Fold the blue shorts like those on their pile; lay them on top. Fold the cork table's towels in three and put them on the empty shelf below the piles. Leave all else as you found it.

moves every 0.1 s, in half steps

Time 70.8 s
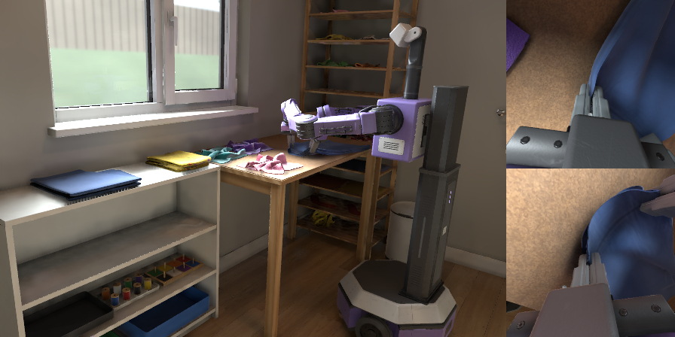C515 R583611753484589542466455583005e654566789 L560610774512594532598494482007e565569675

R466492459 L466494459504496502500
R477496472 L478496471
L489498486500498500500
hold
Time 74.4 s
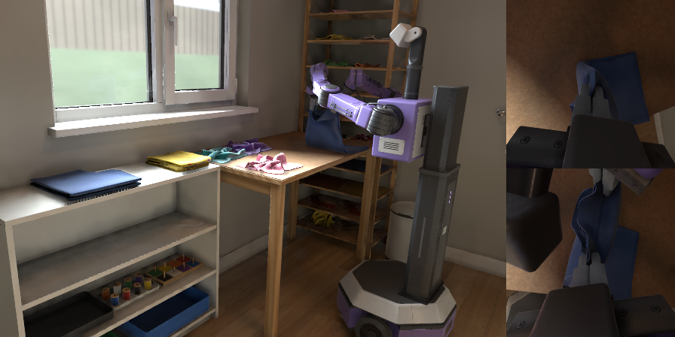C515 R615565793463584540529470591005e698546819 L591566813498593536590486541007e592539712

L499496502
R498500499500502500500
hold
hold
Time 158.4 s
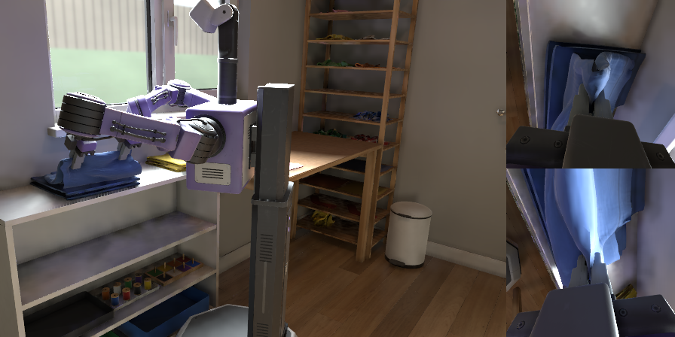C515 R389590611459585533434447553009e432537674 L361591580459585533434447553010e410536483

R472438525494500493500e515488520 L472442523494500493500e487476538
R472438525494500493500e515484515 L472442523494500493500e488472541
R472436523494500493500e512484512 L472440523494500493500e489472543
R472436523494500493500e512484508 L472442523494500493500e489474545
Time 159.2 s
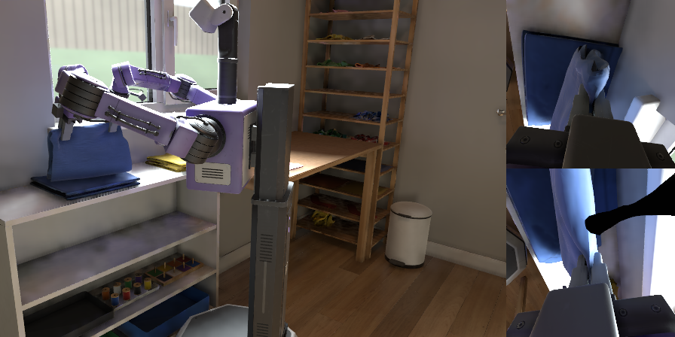C515 R379567620467591526429458557009e436532678 L350570588467591526429458557010e406527499

R477442518496500494500e505480493 L477446518496500494500
R477442518495500496500e504480491 L478446519494500493500
R478442519495500496500e504480491 L476446520493500495500
R478444519494500493500e503480488 L476446520493500495500
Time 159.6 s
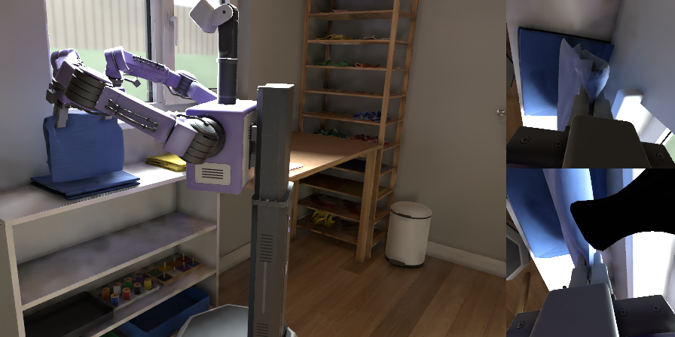C515 R374557623471593523428463558009e437528677 L346560592471593524428463558010e405523509

R480446520496500494500e502480486 L478450519495500496500
R486462511497500497500 L486466511
hold
hold
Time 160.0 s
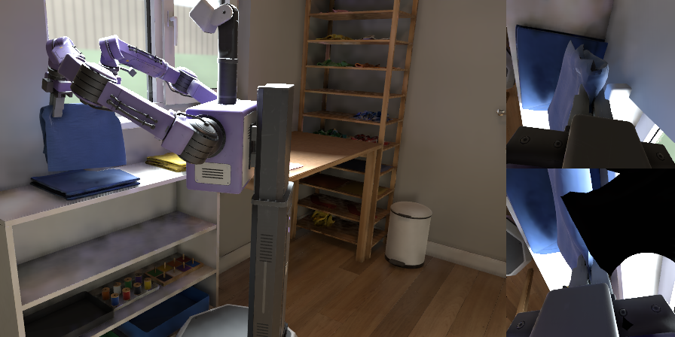C515 R371549626473594521426466559009e437525674 L343553594473594522427466559010e405522516

hold
hold
hold
hold
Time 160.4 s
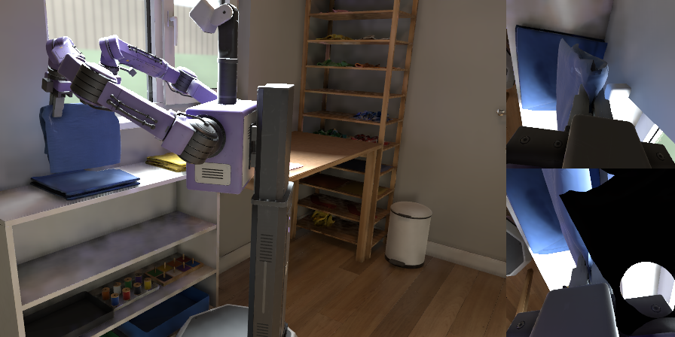C515 R371549625473594521427466559009e437525674 L343553594473594522427465559010e405522516

hold
hold
hold
hold
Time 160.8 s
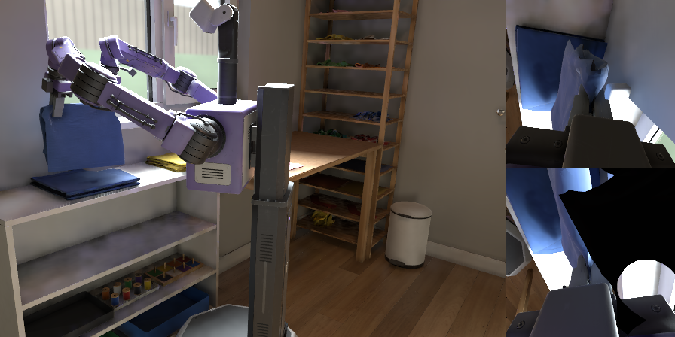C515 R371549625473594521427466559009e437525674 L343553594473594522427465559010e405522516

hold
hold
hold
hold
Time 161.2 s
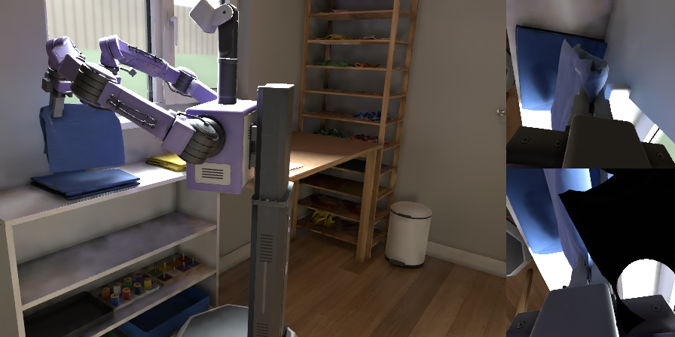C515 R371549625473594521427466559009e437525674 L343553594473594522427465559010e405522516

hold
hold
hold
hold
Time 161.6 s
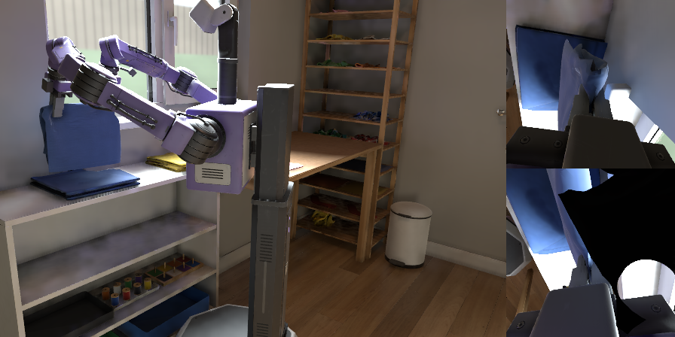C515 R371549625473594521427466559009e437525674 L343553594473594522427465559010e405522516

hold
hold
hold
hold
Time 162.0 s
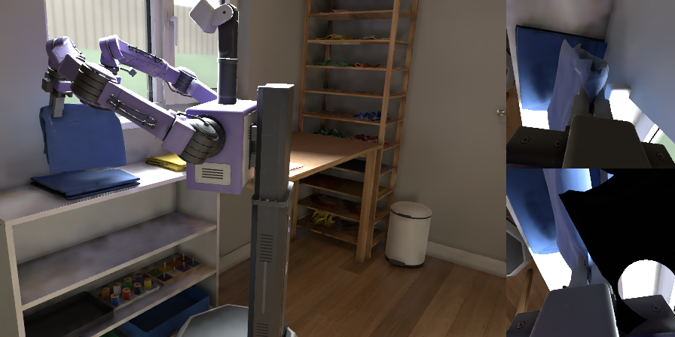C515 R371549625473594521427466559009e437525674 L343553594473594522427465559010e405522516

hold
hold
hold
hold
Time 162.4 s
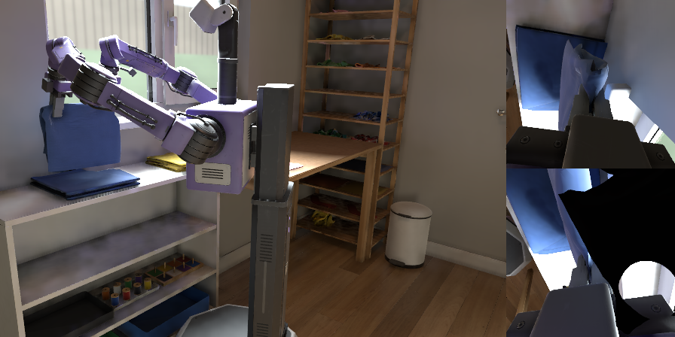C515 R371549625473594521427466559009e437525674 L343553594473594522427465559010e405522516

hold
hold
hold
hold
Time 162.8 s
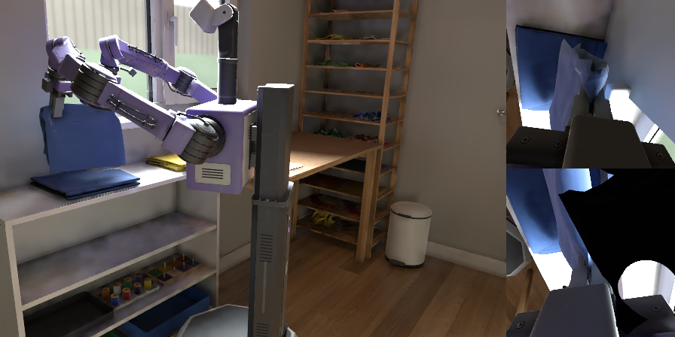C515 R371549625473594521427466559009e437525674 L343553594473594522427465559010e405522516

hold
hold
hold
hold
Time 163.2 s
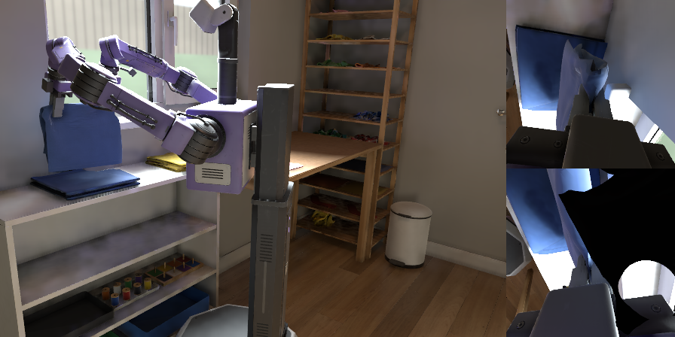C515 R371549625473594521427466559009e437525674 L343553594473594522427465559010e405522516

hold
hold
hold
hold
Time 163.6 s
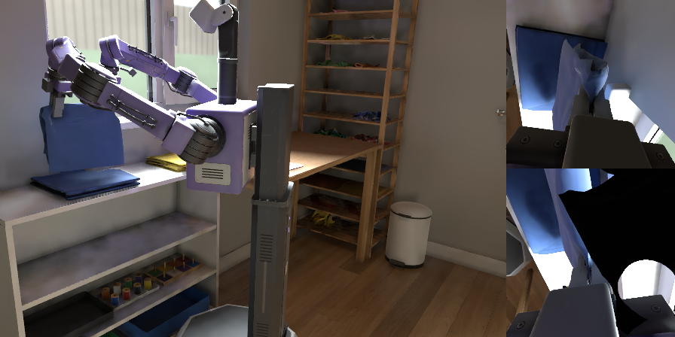C515 R371549625473594521427466559009e437525674 L343553594473594522427465559010e405522516

hold
hold
hold
hold
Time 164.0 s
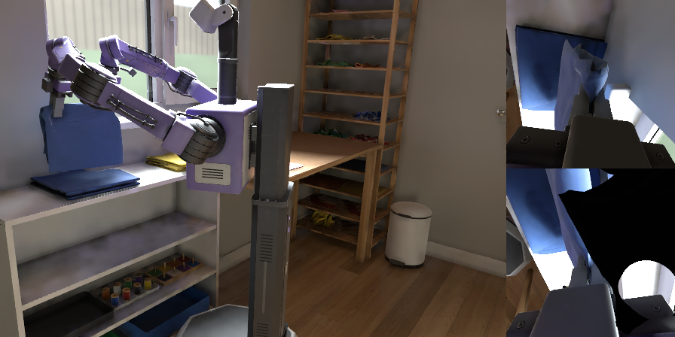C515 R371549625473594521427466559009e437525674 L343553594473594522427465559010e405522516

hold
hold
hold
hold
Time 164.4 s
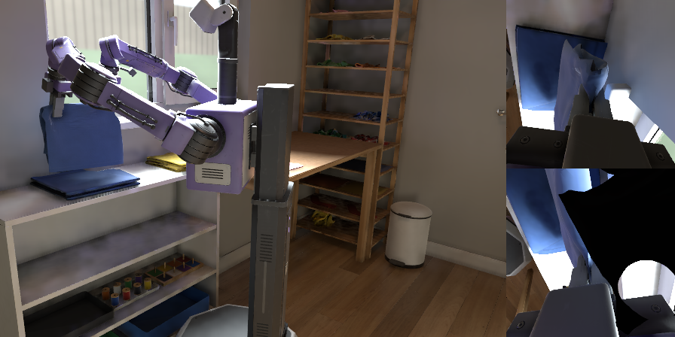C515 R371549625473594521427466559009e437525674 L343553594473594522427465559010e405522516

hold
hold
hold
hold
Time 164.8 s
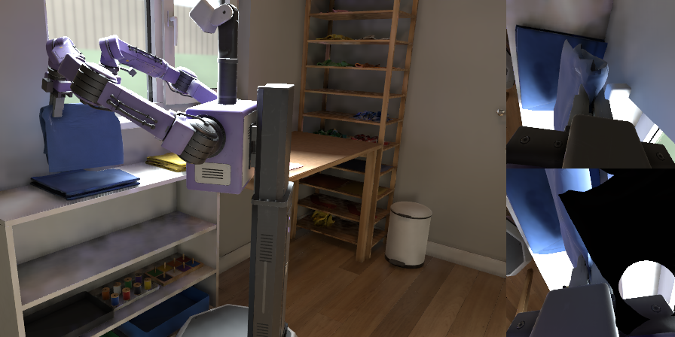C515 R371549625473594521427466559009e437525674 L343553594473594522427465559010e405522516

hold
hold
hold
hold
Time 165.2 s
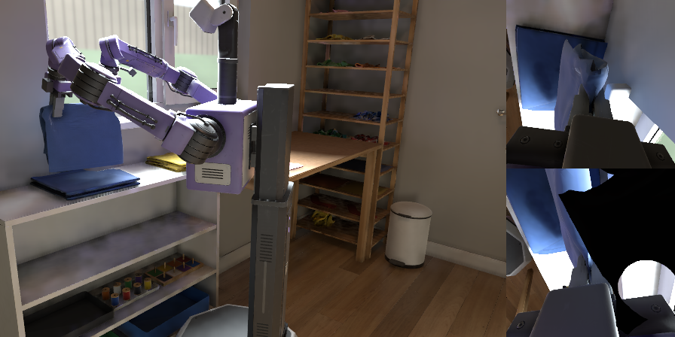C515 R371549625473594521427466559009e437525674 L343553594473594522427465559010e405522516

hold
R496498505 L497498503
R475500522 L476500520
R452502540 L452502540
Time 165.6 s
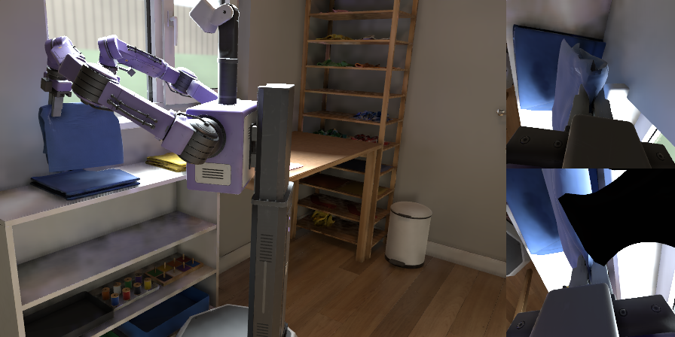C515 R369549627473594521427466559009e437526674 L340553596473594522427465559010e405522518

R436514555 L434514556
R434532556e478544499 L434530556
R457560538e482556512 L458560536
R486582511e490556522 L486580511499498502500
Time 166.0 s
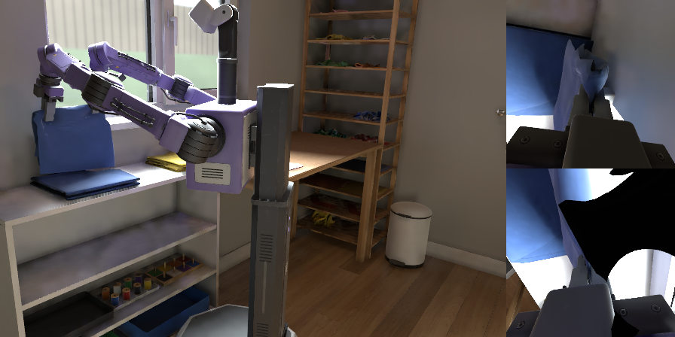C515 R359557636474594521427466559009e433533674 L330561605474594521427466559010e404528536

R522580481499500497500e501542527 L518578479496500498500
R543564462496500494500e504524519 L541560461496500494500
R548548460492500492500e504514515 L548544460495500491500
R543542467493500490500e504510511 L544538465493500490500
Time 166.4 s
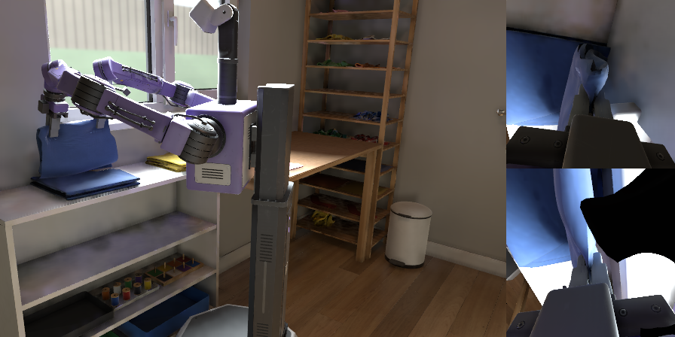C515 R365569630476595519426470560009e434539679 L337572599476595519425469559010e402529524

R536540472491500490500e501510507 L536534472491500490500
R533540475491500490500e501514507 L534534473491500490500
R534544473491500490500e502516510 L535536472491500490500
R537548471490500487500e498522505 L538542469490500489500
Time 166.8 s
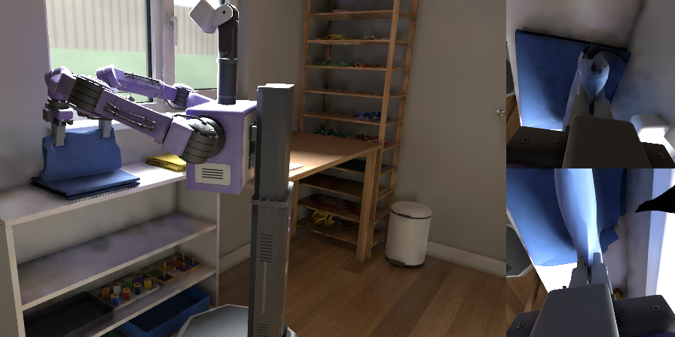C515 R372577625482597514424477561009e434542680 L343579594482597514424477561010e402529518

R538550469490500487500 L538544469490500487500
R537550471489500486500 L535546470489500486500e496514481
R533548475490500489500 L531544474490500487500
R528544477491500490500 L528540477491500490500
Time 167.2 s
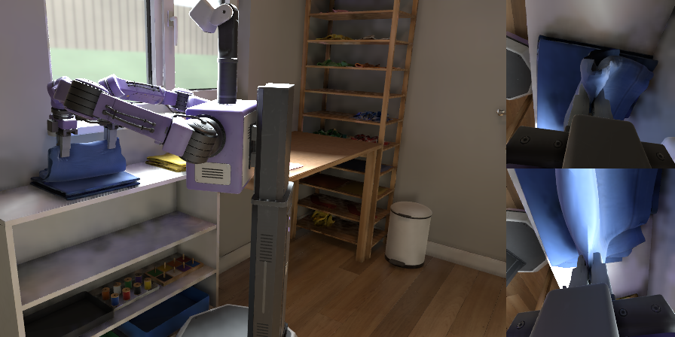C515 R378586620490599508423487562009e434546682 L349588589490599508422487562010e401531514

R526542481493500490500 L524538480493500490500
R523538482493500490500e497524501 L523534482492500492500
R516526488 L516524488
hold
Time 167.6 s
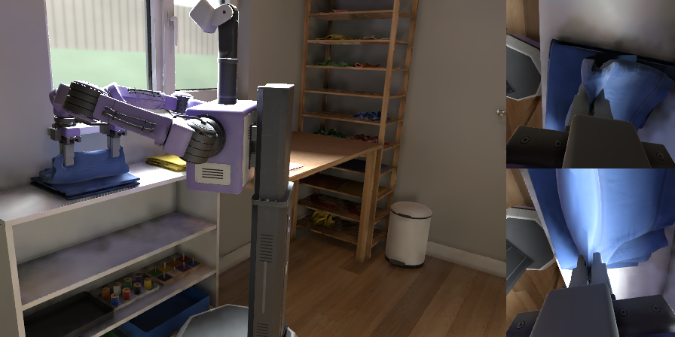C515 R382593617494600504422493562009e434550682 L353594586494600504422493562010e401532513

hold
L500498500501500498500
hold
hold
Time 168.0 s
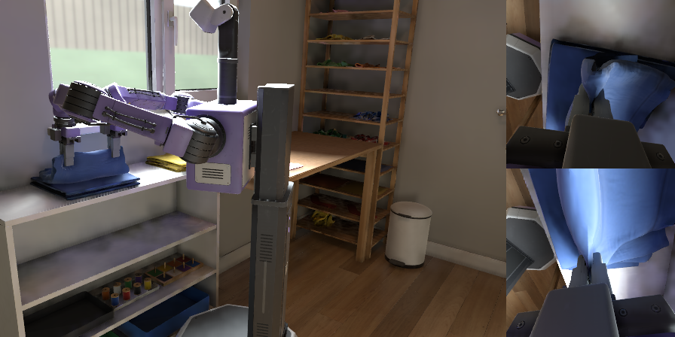C515 R382593617494600504422493562009e434550682 L353594586494600505422493562010e401533513

R503510497499500497500 L503508497499500497500
R509520495498500495500 L508518492495500496500
R510530493496500494500 L510526491493500495500
R510530493494500493500 L510526491494500493500
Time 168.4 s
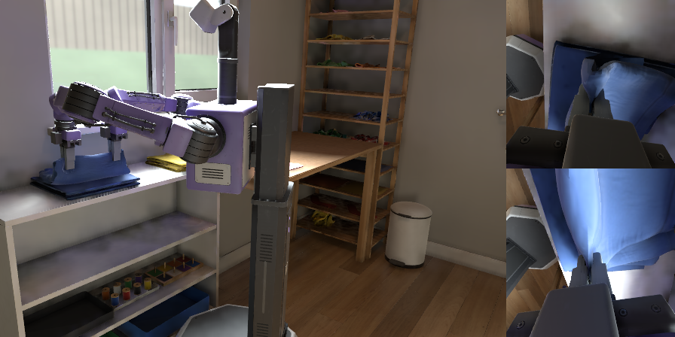C515 R383596616497600503422496562009e434552682 L354597585497600502422496562010e400533513

R510530493494500493500 L510526491496500494500
R510528491496500494500e501524503 L510524491496500494500e495516498
R507518494497500497500 L507516494e496512498
L503508497
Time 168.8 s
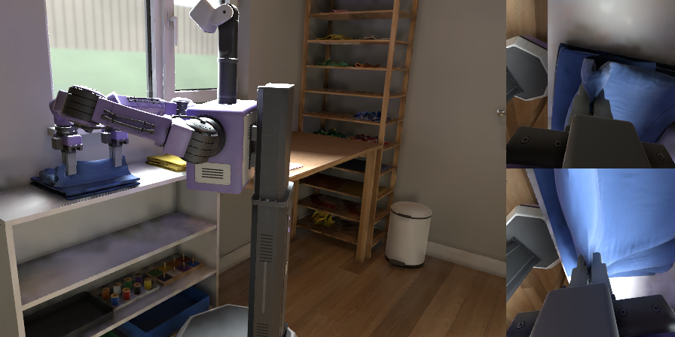C515 R384601615500600500422500562009e433556682 L356601584500600500422500562010e400535513

R502502501
hold
hold
hold
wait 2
